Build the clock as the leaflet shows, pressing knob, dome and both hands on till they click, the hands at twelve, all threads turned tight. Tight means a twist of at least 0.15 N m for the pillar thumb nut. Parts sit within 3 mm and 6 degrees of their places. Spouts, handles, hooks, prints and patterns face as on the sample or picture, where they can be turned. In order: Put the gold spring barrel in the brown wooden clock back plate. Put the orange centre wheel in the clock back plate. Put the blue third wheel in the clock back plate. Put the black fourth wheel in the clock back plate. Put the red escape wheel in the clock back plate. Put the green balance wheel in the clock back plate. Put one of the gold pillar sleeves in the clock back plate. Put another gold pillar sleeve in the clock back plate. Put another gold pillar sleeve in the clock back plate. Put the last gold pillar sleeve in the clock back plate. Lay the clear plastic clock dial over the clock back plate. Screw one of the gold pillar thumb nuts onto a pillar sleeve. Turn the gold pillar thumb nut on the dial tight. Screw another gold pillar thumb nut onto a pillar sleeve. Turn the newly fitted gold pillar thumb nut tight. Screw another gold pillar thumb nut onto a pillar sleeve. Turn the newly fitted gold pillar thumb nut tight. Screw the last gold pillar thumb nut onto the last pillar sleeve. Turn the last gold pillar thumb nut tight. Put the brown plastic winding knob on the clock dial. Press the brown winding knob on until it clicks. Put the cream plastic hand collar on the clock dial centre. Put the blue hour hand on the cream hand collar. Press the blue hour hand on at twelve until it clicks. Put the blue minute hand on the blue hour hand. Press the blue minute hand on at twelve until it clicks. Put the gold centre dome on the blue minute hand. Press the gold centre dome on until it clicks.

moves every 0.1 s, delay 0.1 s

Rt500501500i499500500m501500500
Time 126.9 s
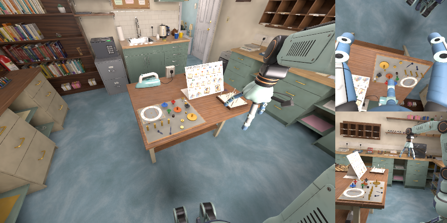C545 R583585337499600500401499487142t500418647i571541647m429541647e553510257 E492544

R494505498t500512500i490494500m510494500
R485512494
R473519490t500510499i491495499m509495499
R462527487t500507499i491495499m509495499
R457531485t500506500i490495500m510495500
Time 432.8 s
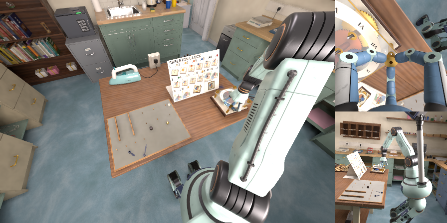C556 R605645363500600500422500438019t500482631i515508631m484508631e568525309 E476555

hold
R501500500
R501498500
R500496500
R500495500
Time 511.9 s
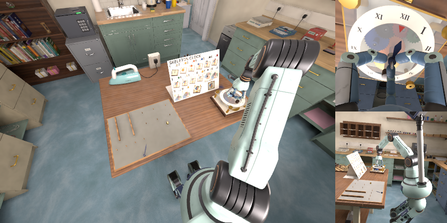C556 R617645387500600500600500508018t500483632i515509631m485508632e577541321 E476555

R500499500t500499501
Rm499501501
R500497500
R500495500
R500494500
R500495500
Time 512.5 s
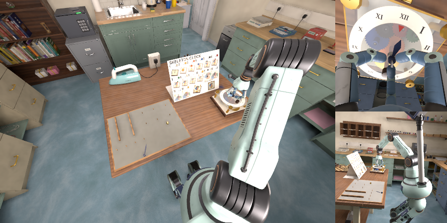C556 R617644387500600500600500508020t500482633i516509632m484509633e576541321 E476555

R500497500
hold
hold
R500503500t500505500i496498500m505497500
R500506500
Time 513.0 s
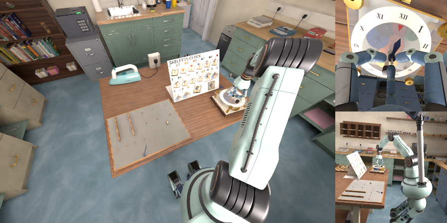C556 R617642387500600500600500508020t500482633i516509632m484509633e576540321 E476555

R500507500t500505500i496498500
R500506499t500505500i496498500m505497500
R500504500t500504500i500501500m501500500
Rt500500499i498499499m502499498
Rt500502497i495497497m505497496
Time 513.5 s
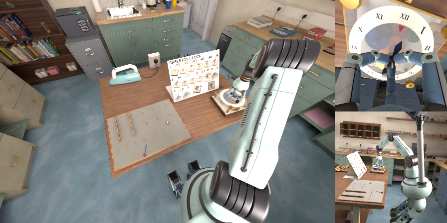C555 R617645387500600500600500508010t500488633i512507632m488507633e577541322 E476555

R500502500t500504496i492495495m508495494
Ri493496496m507496495
hold
R500501500500498500500m507497496
R500501500500493500500
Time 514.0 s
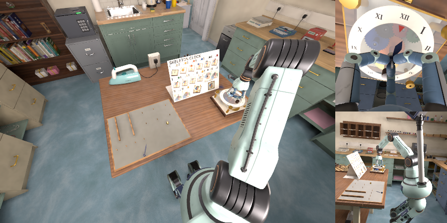C556 R617645387500600500600500508009t500488631i512507632m489506632e577541321 E476555

R500501500499489500500
R500501500499491500500
hold
hold
Rt500503499i495497497m506498497
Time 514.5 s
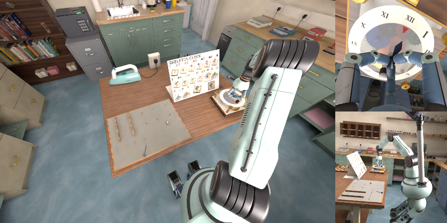C555 R617645387500600500598500520009t500488631i512507632m489506632e577541322 E476555

Rt500501500i498499499m502499499
Rt500499500i501501500m499500500
Rt500497500i503502500m497502500
Rt500496500i504502500m497502500
Rm497502500
Rt500497500i501501500
hold
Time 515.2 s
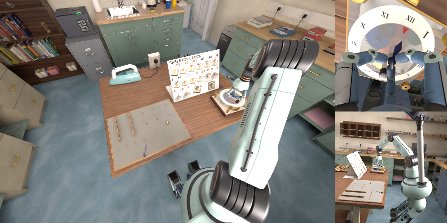C556 R617645387500600500598500520018t500484632i516509632m485508632e577542322 E476555

Ri500500501
hold
R500499500t500499501
R500497500
R500495500
R500494500
R500494500
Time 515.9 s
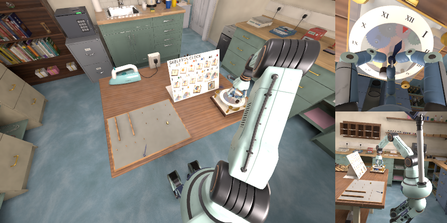C556 R617644387500600500598500520020t500482633i516509633m485509632e576541321 E476555

hold
hold
hold
R500499500t500505500i496498500m504498501
hold
Rt500505500i495498500m504498500
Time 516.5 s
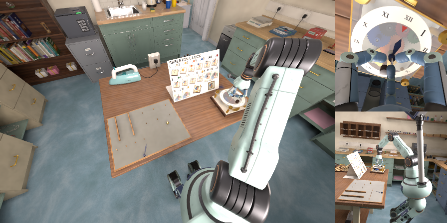C556 R617642387500600500598500520018t500483633i515508633m485508632e576540321 E476555

R500501500t500500499i499500499m501500499
Rt500505497i493496495m507496495
R500501500t500503500i498498500m502499500
R500501500t500505497i493496496m507496496
R500501500t500508494i488493490m512493490
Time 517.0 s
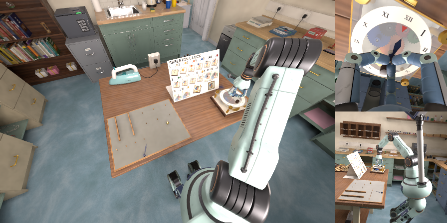C556 R617642387500600500598500520004t500490631i509505631m491505631e576540321 E476555

Rt500510492i486492487m514492487
Rt500505497i489494492m510495492
Rt500501500i494498496m505498496
Rt500499500i496498497m504499497
R499501499m503499498
R499502499t500499500
R499503500t500501500i495498497m505498497
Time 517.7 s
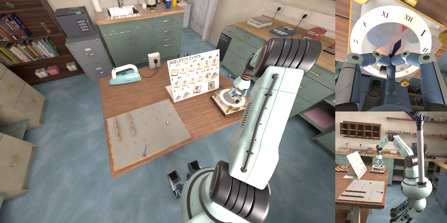C556 R617643387500600500598500520001t500491629i508504630m492504630e576540321 E476555

R499505500t500502499i493497496m506497496
R499507499t500503498i493497495m507497495
R499509499
R499511499i493497496
R499513499t500503498i492496495m508496495
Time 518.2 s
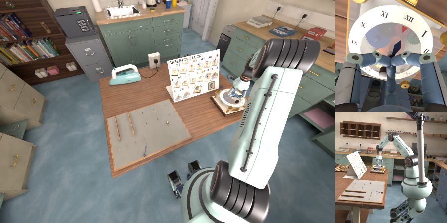C555 R617644387501600500598499520001t500492629i508504629m492504629e577541322 E476555

R499516499t500505497i489494493m510494493
R499516499t500508496i487493491m513493491
Rt500510495i484491489m515491489
R499510499499500501500t500510495i483491488m517491488
R499505499t500510494
R499501499
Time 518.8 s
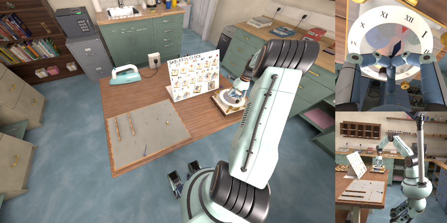C555 R617645387500600500598500520001t500492628i508504628m492504628e577541322 E476555

R499499499t500509494i484491488m515491488
R499498499t500508495i486493489m513492489
Rt500506496i489494491m511494491
Rt500504497i491495493m509495493
Rt500501499i495498497m505498497
Rt500499500i498499499m502499499
R499498499i499500500m501500500
R499497499i501500500m499500500
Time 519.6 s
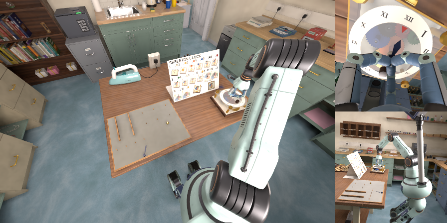C556 R617644387500600500598500520001t500491630i508504630m493504630e577541321 E476555

Rt500498500i502501500m497501500
R499498500t500495500i503502499m496502499
Rt500493501i506504500m494504500
R500501500t500494502i505504501m495503501
R501503500t500496502i504502502m496502502
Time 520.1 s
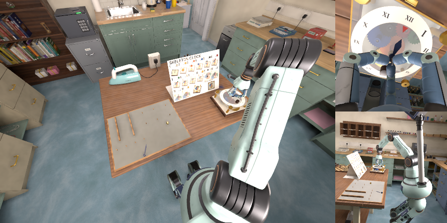C556 R617643387500600500598500520011t500486630i512507630m488506630e576540321 E476555

R500504500
R500503500m499501501
hold
hold
hold
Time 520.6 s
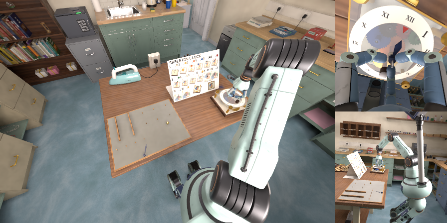C556 R617644386500600500598500520019t500482632i516509632m485509632e577541321 E476555

R500502500t500505500i496498500m504498500
R500503500
R500503500i496498500m504498500
R500502500t500504500i500501500m504498500
Rt500499500i499500500m500499500
Rt500500499i498499499m501499499
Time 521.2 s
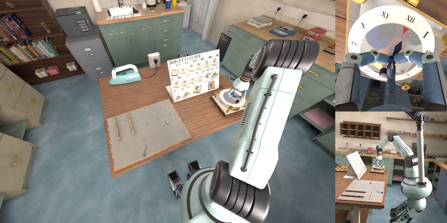C555 R617645387500600500598500520011t500488632i513507633m488507633e577541322 E476555

R500500500
R500499500
R500498500
R500498500
hold
hold
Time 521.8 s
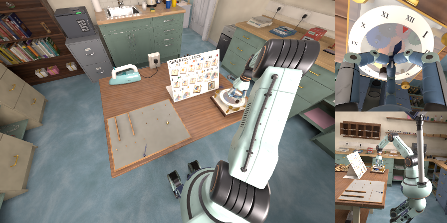C556 R617645387500600500598500520011t500487632i513507632m488507632e577541321 E476555

hold
R499487500t500499500i499500499
R496476497t500496501i502502500m498502500
R481476487t500493501i505503500m494504500
R464483476t500493501i506504501m493504501
R452490470
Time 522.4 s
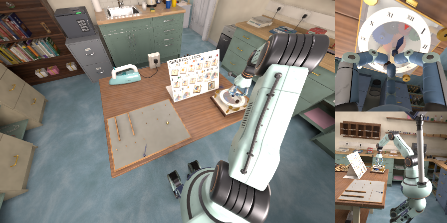C556 R611636383500600500598500520018t500482632i515509632m485509632e570532315 E476555

R449498467500499500500
R449502466t500499500
R448503466i501500500
R447504466499499501500
R447505466
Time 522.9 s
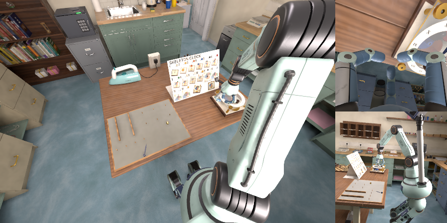C556 R586636367501600501598499521026t500479633i518511633m482511633e557520304 E476555

R449505466500499501500
R449506466
R447506466499499501500
R448506467
R448507467500499501500
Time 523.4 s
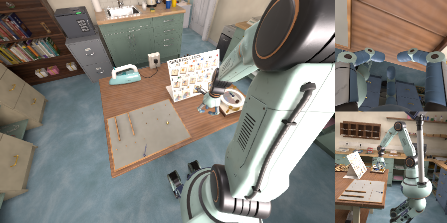C555 R557639348500600500597499522026t500479633i519511633m482511633e545512291 E476555

R448507466
R448507466500499501500
R447508466
R447508467499499501500
R448509467
